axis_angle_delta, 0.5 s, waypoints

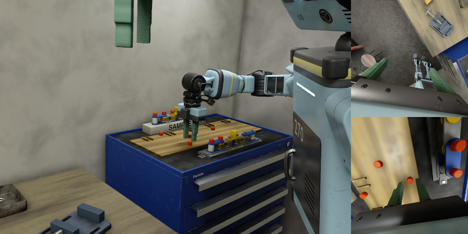R 391 -417 1005, 0 0 -100, -75 67 0, 33. L 440 362 1399, 0 0 -100, 0 -100 0, 110. Base. Camera 331 850 1418, 9 -96 -26, -99 -11 6

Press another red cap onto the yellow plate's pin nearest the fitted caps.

right position: 0.0 0.1 -1.8; gripper: 0.0
left position: 0.0 0.0 0.0
base: 0.0 0.0 0.0
